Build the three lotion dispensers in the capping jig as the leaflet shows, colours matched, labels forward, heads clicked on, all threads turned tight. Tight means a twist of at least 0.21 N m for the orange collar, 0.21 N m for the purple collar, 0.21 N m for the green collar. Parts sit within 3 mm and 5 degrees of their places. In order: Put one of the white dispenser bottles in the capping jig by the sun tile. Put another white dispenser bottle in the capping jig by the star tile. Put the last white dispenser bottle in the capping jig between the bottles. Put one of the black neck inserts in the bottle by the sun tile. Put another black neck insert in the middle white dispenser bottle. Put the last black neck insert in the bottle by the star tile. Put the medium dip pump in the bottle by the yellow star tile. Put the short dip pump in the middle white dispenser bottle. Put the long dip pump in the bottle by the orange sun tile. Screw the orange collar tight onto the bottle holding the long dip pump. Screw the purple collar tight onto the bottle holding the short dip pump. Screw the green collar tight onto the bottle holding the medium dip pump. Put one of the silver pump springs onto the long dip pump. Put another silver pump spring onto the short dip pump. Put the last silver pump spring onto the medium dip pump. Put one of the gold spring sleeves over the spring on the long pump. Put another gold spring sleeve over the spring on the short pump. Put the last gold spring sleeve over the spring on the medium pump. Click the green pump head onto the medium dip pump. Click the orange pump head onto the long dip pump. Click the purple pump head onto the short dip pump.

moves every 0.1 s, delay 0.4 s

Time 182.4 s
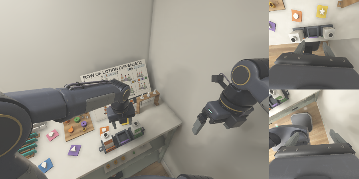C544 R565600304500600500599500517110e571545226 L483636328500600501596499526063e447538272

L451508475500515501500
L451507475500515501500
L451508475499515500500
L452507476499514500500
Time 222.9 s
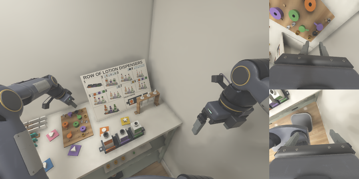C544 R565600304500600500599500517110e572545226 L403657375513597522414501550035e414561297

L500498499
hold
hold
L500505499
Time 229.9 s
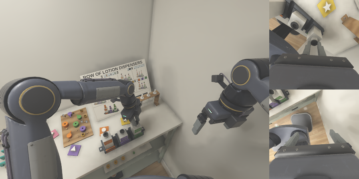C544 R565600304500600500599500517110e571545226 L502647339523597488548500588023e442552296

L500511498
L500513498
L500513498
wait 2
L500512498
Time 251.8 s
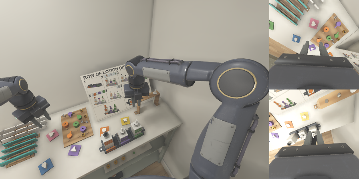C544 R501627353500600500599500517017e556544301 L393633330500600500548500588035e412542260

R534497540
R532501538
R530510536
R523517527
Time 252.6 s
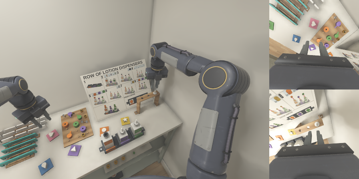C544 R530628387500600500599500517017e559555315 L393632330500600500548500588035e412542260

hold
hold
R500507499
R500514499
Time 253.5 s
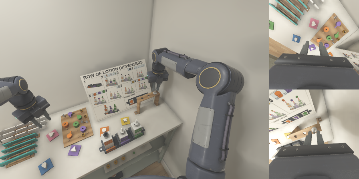C544 R532635390500600500599500517017e560558319 L393632330500600500548500588035e412542260

R500499499500500500483
hold
hold
R500499499
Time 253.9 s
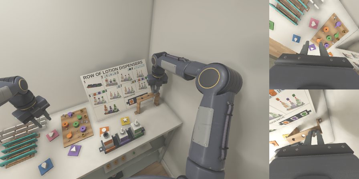C544 R532641390500600500599500517017e561560320 L393632330500600500548500588035e411542260

hold
hold
hold
hold
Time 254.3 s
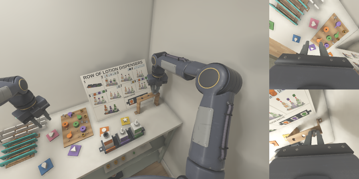C544 R532641390500600500599500517010e560560320 L393632330500600500548500588035e412542260

R501487499
R501473499
R500458499
R500450499
R500445499
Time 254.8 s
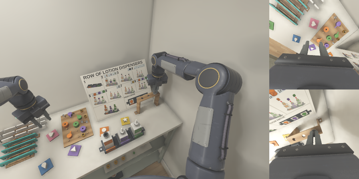C544 R532640390500600500599500517006e560560320 L393632330500600500548500588035e412542260

R499446497
R492451489
R482458480
R472473470
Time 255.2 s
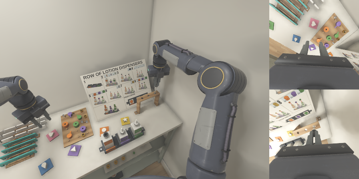C544 R532623390500600500599500517006e560557317 L393632330500600500548500588035e412542260

R466489463
R463498459
R463499459
R463499460
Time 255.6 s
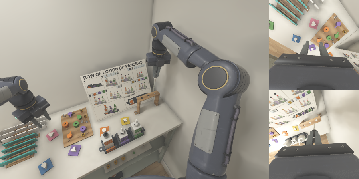C544 R528605386500600500599500517006e557552313 L393632330500600500548500588035e411542260

R463498460
R464498460
R464498460
R463499460e493496493
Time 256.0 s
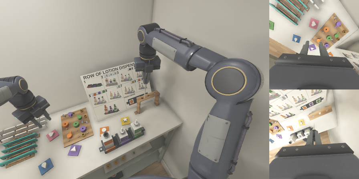C544 R513603370500600500599499517006e555546304 L393632330500600500548500588035e412542260

R462499459e492497495
R462498459
R463498459
R463499460
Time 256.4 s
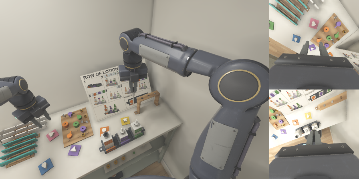C544 R498602354500600500599500517006e553542298 L393632330500600500548500588035e412542260

R464500461
R465506462
R470514467
R481521478
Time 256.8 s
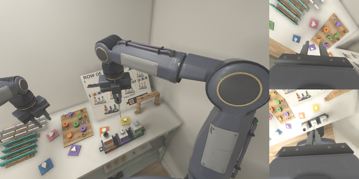C544 R480602336501600500599499517006e548541296 L393632330500600500548500588035e412542260

R493520490500500501500
R500513497
R502504500
hold
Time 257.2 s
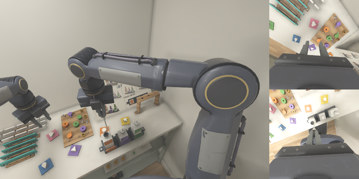C544 R466606322501600500599499517006e541541295 L393632330500600500548500588035e412542261

hold
R501499499
hold
R500506499
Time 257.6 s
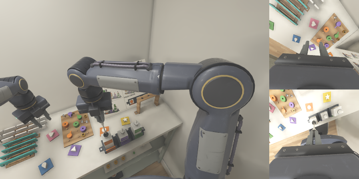C544 R465611320500600500599500517006e539541296 L393632330500600500548500588035e412542261

R500517500
R500528501
R501534500
R501537499
R501535499
R501528499
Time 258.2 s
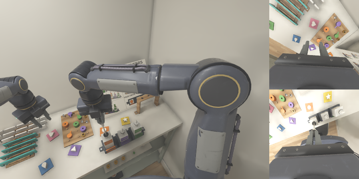C544 R465615321500600500599500517006e539541296 L393632330500600500548500588035e412542261

R501521499
R501516499
R502515499
R502515499
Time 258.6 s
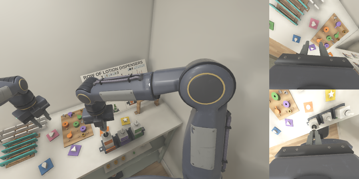C544 R465630321500600500599500517006e536543299 L393632330500600500548500588035e412542260

R501514500
R501510499
R501505499
hold
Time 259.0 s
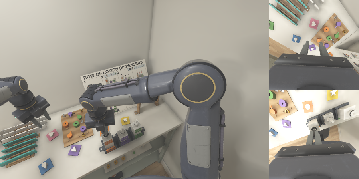C544 R465637321500600500599500517006e534545301 L393632330500600500548500588035e412542260

hold
R501499499500500500514 L502508504500500500508
R501498499 L502518510
R501488500 L503529517
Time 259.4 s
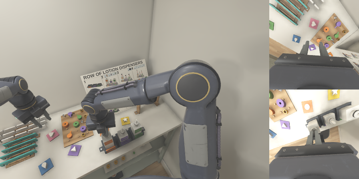C544 R465641321500600500599500517006e532546302 L393633330500600500548500588035e412542260

R502476499 L503536521
R511465496e520492490 L504539523
R522462492 L504541524
R537471488 L504540523
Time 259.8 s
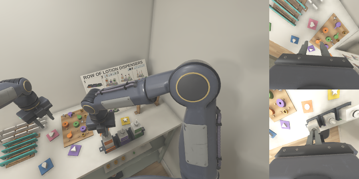C544 R465640321500600500599500517006e532546302 L393638333500600500548500588043e411544264

R546484484 L504537521
R550493483 L503528516
R551495482 L502520512
R551495482 L501509506
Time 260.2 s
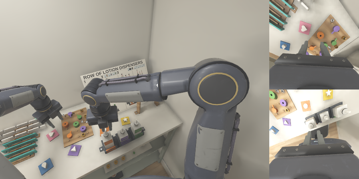C544 R471627319499600500599501517020e540542298 L395654343500600500548500588043e409550278

R551495482
R552495482
R551496483
R551496483
